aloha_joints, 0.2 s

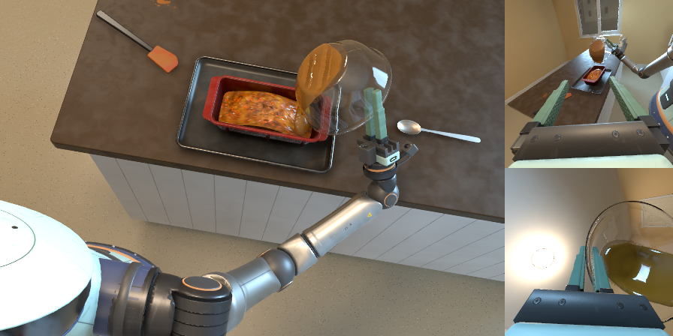R joints 25 23 42 69 -45 73 13, 504 -485 1179, 58 35 74, 50 56 -66, 10. L joints 17 45 31 133 -67 78 -17, 348 201 1234, 44 -88 -16, -90 -44 -3, 80. Torso joints 377. Camera -8 -280 1995, 37 0 -93, 16 -99 6
[0.303, 0.781, 0.542, 2.314, -1.166, 1.367, -0.291, 1.00, 0.443, 0.399, 0.727, 1.203, -0.790, 1.268, 0.223, 0.13, 0.377]

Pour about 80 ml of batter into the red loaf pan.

[0.301, 0.781, 0.547, 2.314, -1.163, 1.369, -0.291, 1.00, 0.447, 0.410, 0.703, 1.260, -0.822, 1.270, 0.213, 0.00, 0.377]
